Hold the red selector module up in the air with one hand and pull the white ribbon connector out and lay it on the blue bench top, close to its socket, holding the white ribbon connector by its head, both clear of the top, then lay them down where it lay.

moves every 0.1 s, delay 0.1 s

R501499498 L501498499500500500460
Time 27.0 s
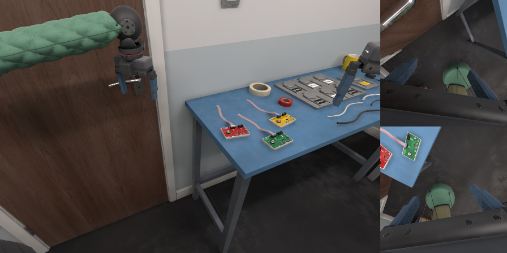C538 R597562338500600500593500464110e682524246 L456585396500600500593500464110e343548342

R499500500501500500500 L503498499500499500460
R496503503502499500500 L507499499500499500460
R490507509504497500500 L515499500500497500500
R484512515507495500500 L524500501500495500460
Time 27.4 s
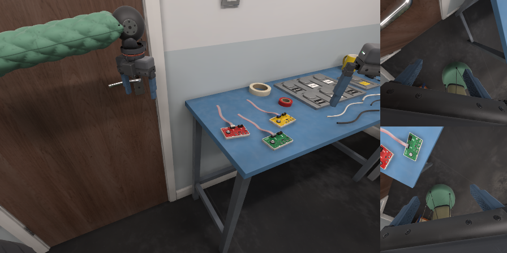C538 R596563339500600502594500465110e682525247 L458585396500600500594500465078e344548344

R478518521510494499500 L534501503499494500460
R472523526512492499500e491505528 L542501504499492500479
R469525529513491499500 L546501504499491500500
R469525529514491500500 L547502503499491500500e541492532
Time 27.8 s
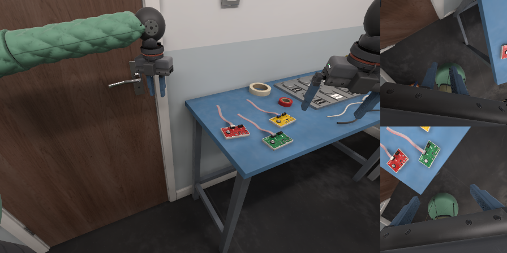C538 R585572350501599517597503475110e679526256 L474586398500600498597500476028e354546354

R467526530515491500500 L549502503499490500500e545491532
R468526530515491499500 L548501503499490500500e543494529
R467526530515491499500 L548502503499491500500e545497528
R468527530515491500500 L548502503499491500500e546497526
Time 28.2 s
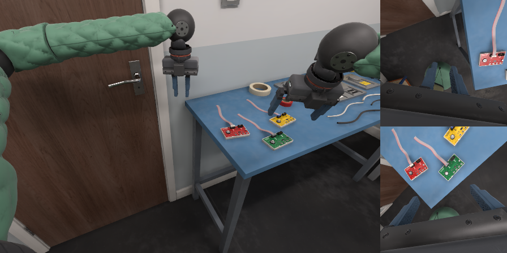C538 R570584364499593537599506490110e675531269 L495587400500600496600500490028e371542366

R469527530515491500500 L549502503499490500500e546498524
R470527530514491500500 L549502504499490499500e547499522
R470528530515490499500 L549503504499491499500
R472529529515491499500 L547504503499491500500
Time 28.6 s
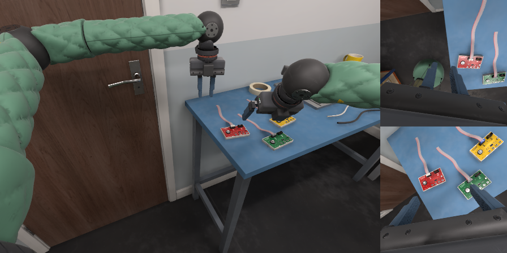C538 R556597378493583555600505505110e669539281 L516589402501600493600500505028e390540375

R475527526513492500500 L543504503499491500500
R479525523512493500500 L539505503500492500500
R484521518510494500500 L531505502500494499500e535503510
R490517513508495500500 L524504500500496499500e526503507
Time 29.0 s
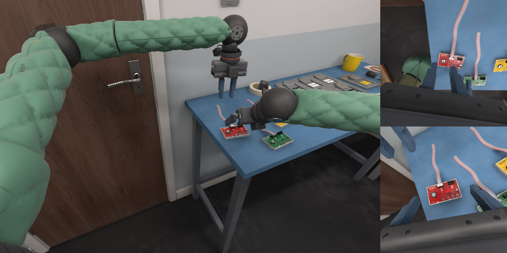C538 R546609389486572568598502517110e663551291 L534592403501600492598501518028e408541381

R494512509506496499500 L516503500500497500500e519504505
R497508505504498500500 L509504499500498500500
R499504503502499500500 L504502500
L501500499500499500500
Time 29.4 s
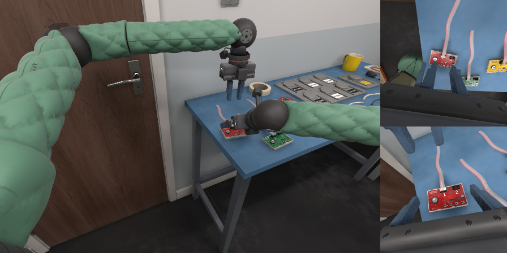C538 R544614393483567572597500522110e662557293 L540594404501600492598500522028e415540383

R499499499
hold
hold
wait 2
R500497498 L500497498
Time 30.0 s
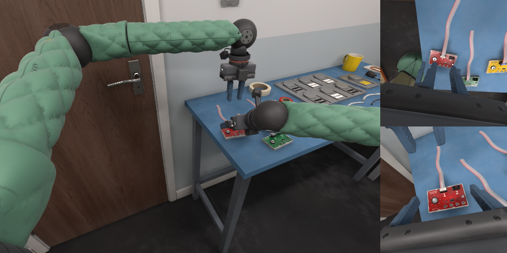C538 R543615393483567572597500523110e662558294 L540594404501600492597500522028e415541383

hold
hold
hold
R500501502 L500499498
R499504505 L500500497
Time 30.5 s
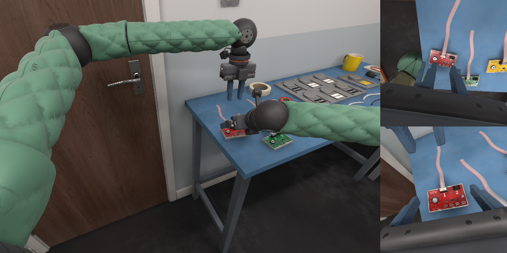C538 R544614393483567572597500523110e662558293 L540594404501600492597500522028e415540383

R498509508 L501500496
R498511509 L501500495500500499500
R498512509 L501501495
R498511507 L501501495
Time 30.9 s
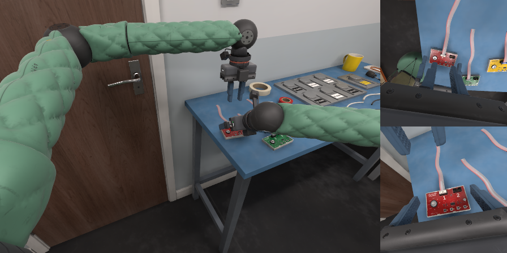C538 R543618396483567572597500523110e660560295 L541595402502600491597500522028e415541383

R498509504 L501500495
R500507503 L501500495
R500504502e496503504 L501500496
R500502500
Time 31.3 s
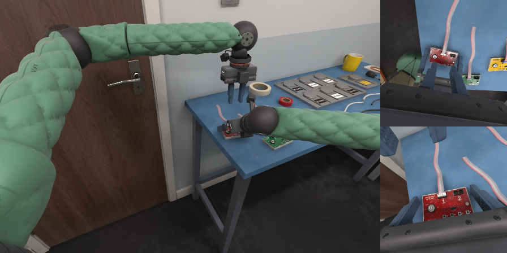C538 R542623399483567572597500523110e659563297 L541596401502600491597500522028e415541383

R500500499 L500499498
hold
R500498499500500500460
R500498499500500500460
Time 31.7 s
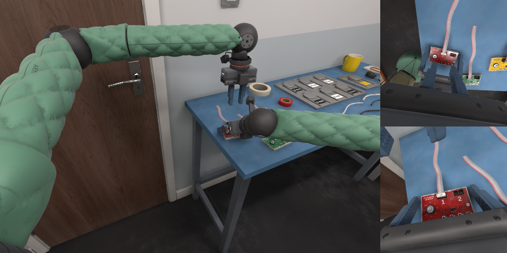C538 R542625400483567572597500523110e658564298 L541597400502600491597500522028e415542383

R500498499500500500460
R500499499500500500460
R500498499500500500490
R500495499500500500490
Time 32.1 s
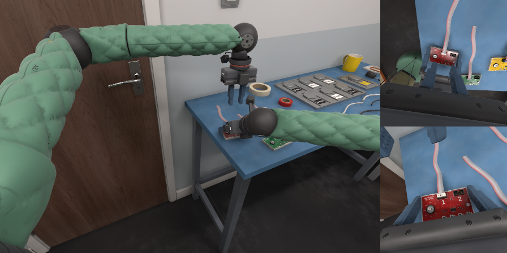C538 R542625400483567572597500523099e658564298 L541597400502600491597500522028e415542383

R500490499500500500490 L500499498
R500482498
R500475498 L500500497
R500472499 L501500496
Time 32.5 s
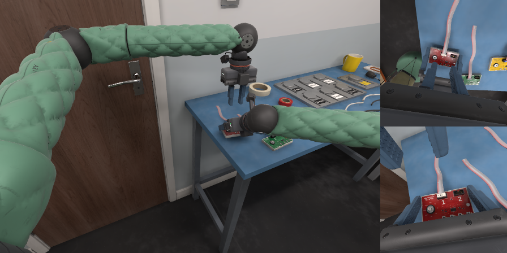C538 R542621400483567572597500523099e658561297 L541597400502600491597500522028e415542383

R500470499 L501501496
R500474499 L501502496
R500478499 L501502496
R500484499
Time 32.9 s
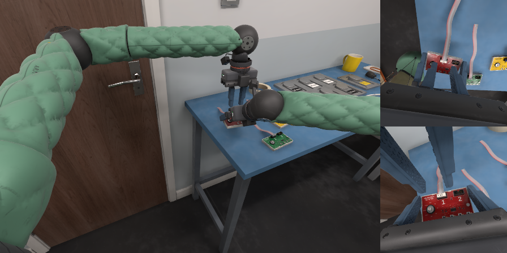C538 R542609400483567572597500523099e659554297 L541598399502600491597500522028e415542384

R500489499 L500500498
R500494499
hold
hold
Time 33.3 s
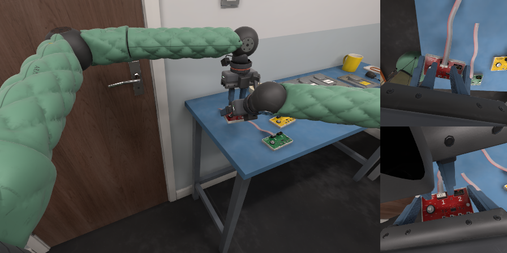C538 R542605400483567572597500523099e659551296 L541599398502600491597500522028e415543384

L501498498
hold
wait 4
L501501499
L501504499
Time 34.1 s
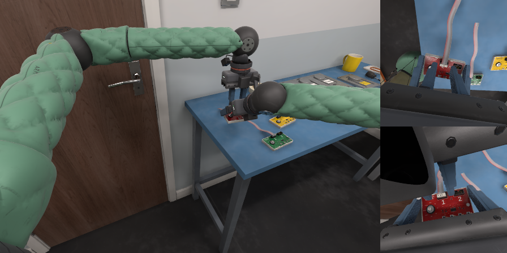C538 R542605400483567572597500523099e659551296 L542599398502600491597500522028e415543384

L500505499
L500505499
L500503499
L500501498
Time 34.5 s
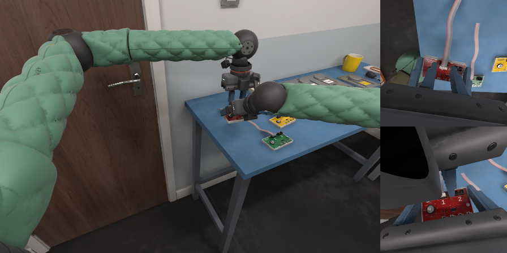C538 R542605400483567572597500523099e659551296 L542601398502600491597500522028e415544384

hold
L500499499500500500472
hold
hold
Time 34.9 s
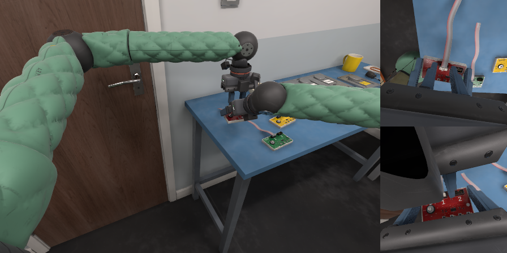C538 R542605400483567572597500523099e659551296 L542602398502600491597500522028e415545384

hold
L501497498
L501495498
L501494498
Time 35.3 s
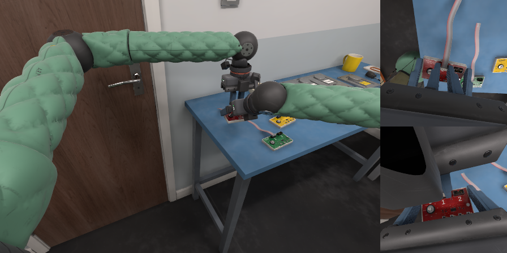C538 R542604400483567572597500523099e659551296 L542602398502600491597500522016e415545384

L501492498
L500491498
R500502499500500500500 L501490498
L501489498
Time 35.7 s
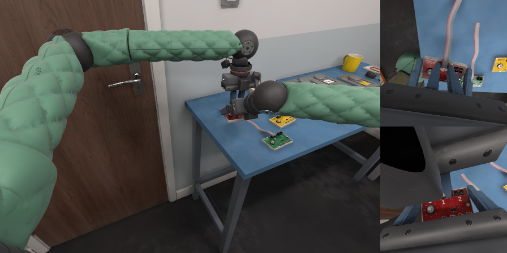C538 R542603399483566573597500523099e659551296 L542601398502600492597500522016e415544384

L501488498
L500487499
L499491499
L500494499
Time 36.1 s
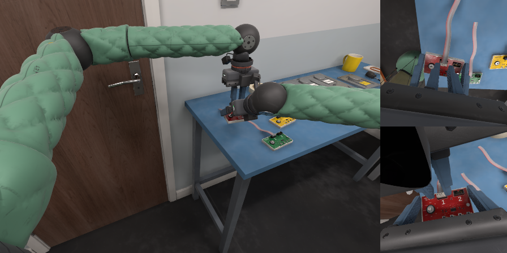C538 R542605400483567572597500523099e659552296 L542597398502600491597500522017e416543384

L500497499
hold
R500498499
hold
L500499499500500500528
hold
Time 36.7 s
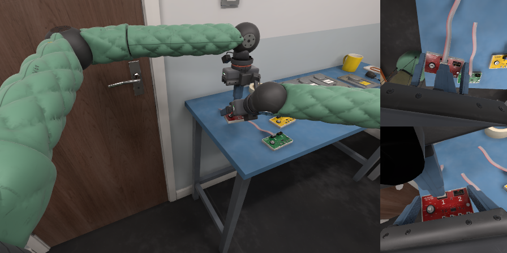C538 R542605400483567572597500523099e659552296 L542596398502600491597500522000e416542384

hold
hold
hold
L500502498
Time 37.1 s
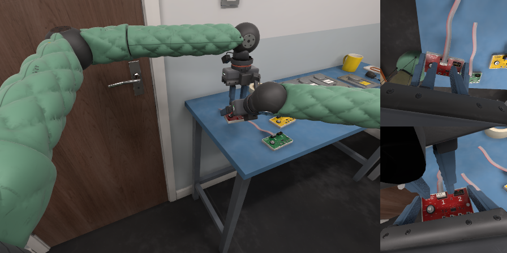C538 R542605400483567572597500523099e659552296 L542596398502600491597500522028e416542384

L500507498
L500510499
L500509499
L500507499
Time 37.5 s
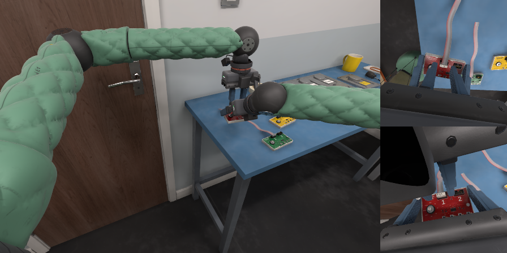C538 R542605400483567572597500523099e659552296 L542599398502600491597500522028e415544384

L500504499
hold
L501499498
L501499498500500500472
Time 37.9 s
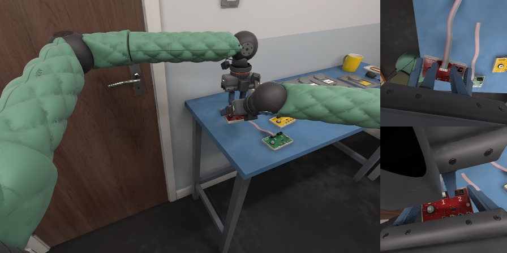C538 R542605400483567572597500523099e659552296 L542602398502600491597500522028e415545384

hold
hold
hold
L500498499
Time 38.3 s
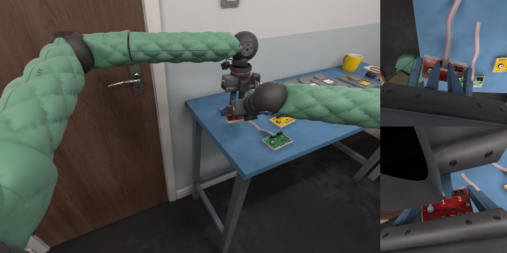C538 R542605400483567572597500522099e659552296 L542602398502600491597500522017e416545384

L500496499
L500494499
L500492498
L500491498
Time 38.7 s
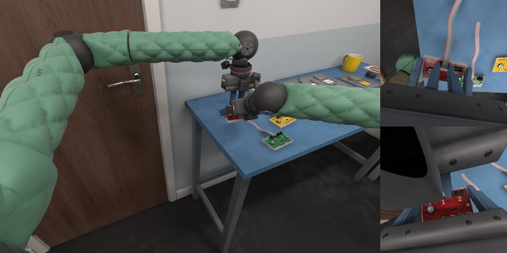C538 R542604400483566573597500523099e659552296 L542601398502600491597500522016e416545384

L501491499
L500492499
L500492499
L500492499
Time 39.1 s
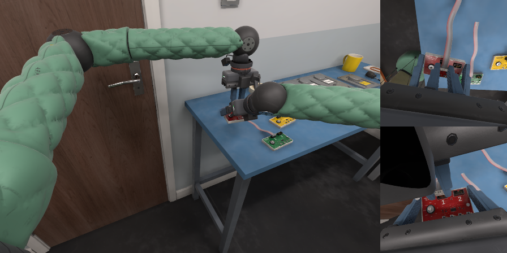C538 R542605400483567572597500523099e659552296 L542598398502600491597500522016e415544384

hold
hold
hold
R500500499 L499500504
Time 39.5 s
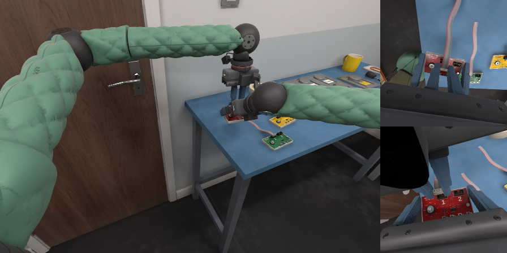C538 R542605400483567572597500523099e659552296 L542597398502600491597500522016e416543384

R500503499 L498503509
R500509498 L496511514e505508502
R500514498 L495519517e504510502
R500519499 L496528515
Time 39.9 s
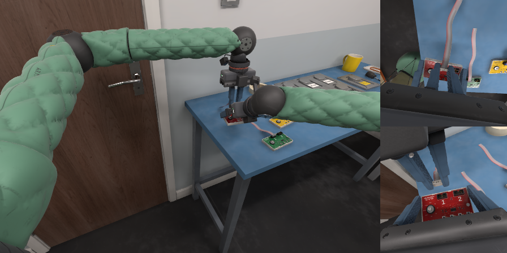C538 R542608400483567572597500523099e659553297 L541600403502600491597500522016e415545384

R500523499 L497534510
R500522499 L498535505
R500519498 L499532501
R500514498 L500526499e506514502
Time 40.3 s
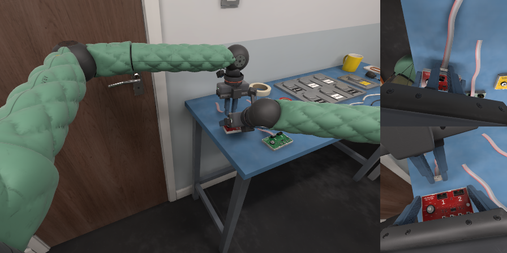C538 R542618400483567572597500523099e659560297 L539616407502600491597500522016e415552384

R500510498 L500521499
R500506499 L500514499
R500504499 L500510499
R500502499 L500505499
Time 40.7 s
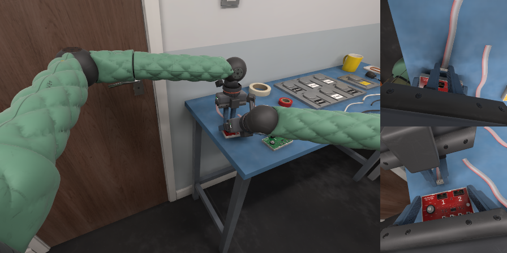C538 R542623400483567572597500523099e659564297 L539624407502600491597500522016e415556385

R500501499 L501503499500500501528
hold
R501500499
R500500498
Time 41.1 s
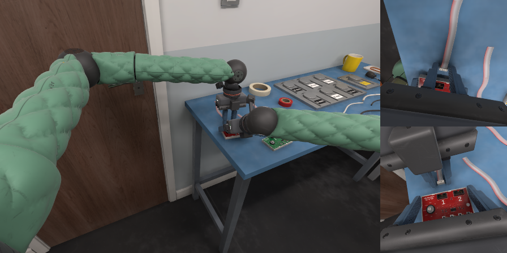C538 R542624400483567572597500523099e658564297 L540626407502600491597501522035e416557385

R500501498
R500501499
hold
hold
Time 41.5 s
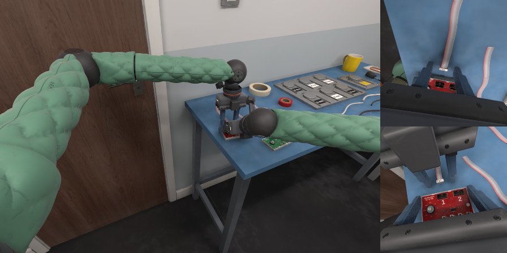C538 R542625400483567572597500523099e659565297 L540626408502600491597501522044e416557385

R500499498
hold
hold
R500499499500500500511
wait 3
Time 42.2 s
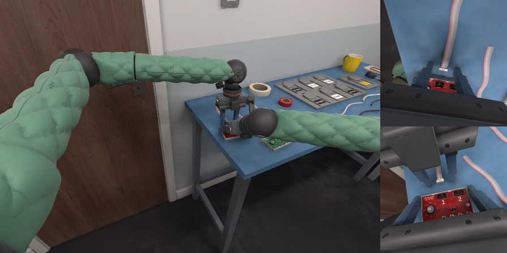C538 R542625399483567572597500523109e659565297 L540626408502600491597501522044e416557385

R500497499 L500497499
R501491496 L500490499
R502484492 L500480499
R503472485 L500467500
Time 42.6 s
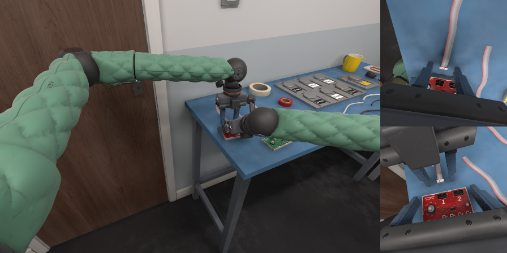C538 R542623398483567572597500523110e659564297 L540624407501600491597501522044e416556384

R505463479 L499457502e504484500
R506459472 L499452503e503480499
R507459469e513475482 L499450505e504480499
R507466472 L499459505500500500500
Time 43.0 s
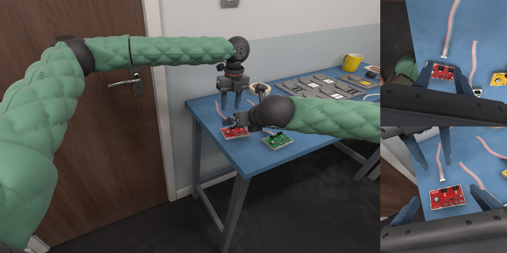C538 R545607389483567573597500523110e663555291 L539605409502600491597500522044e415548384

R505475478 L499470505
R502487488 L499485503
hold
hold
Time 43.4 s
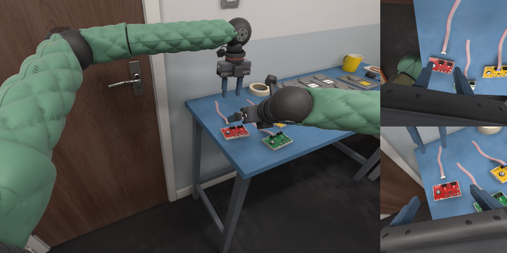C538 R546598382483567572597500523110e667548286 L539595412502600491597500522044e415543384

hold
R500498498
hold
hold
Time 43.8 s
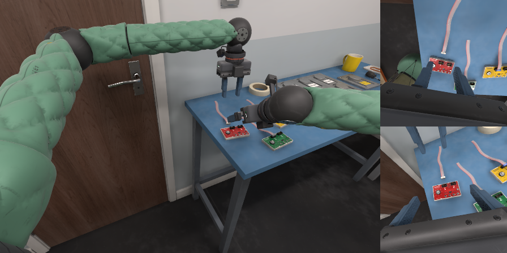C538 R547598381483567572597500523110e667548285 L539595411502600491597500522044e415543384

hold
L500499499
hold
hold
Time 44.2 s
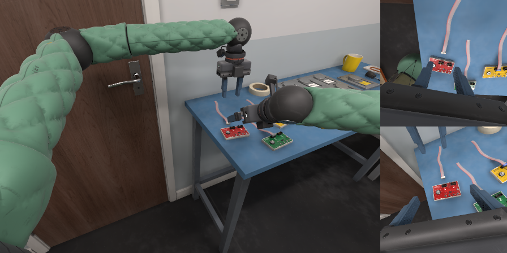C538 R546598381483567572597500523110e667548285 L539595411502600491597500522044e415543384

hold
hold
hold
hold
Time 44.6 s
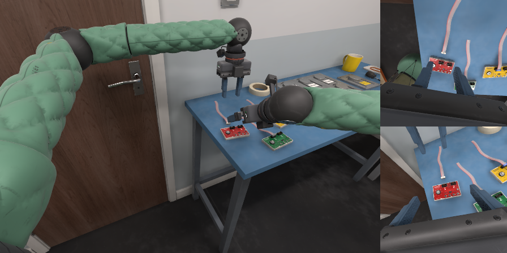C538 R546598381483567572597500523110e667548285 L539595411502600491597500522044e415543384

done
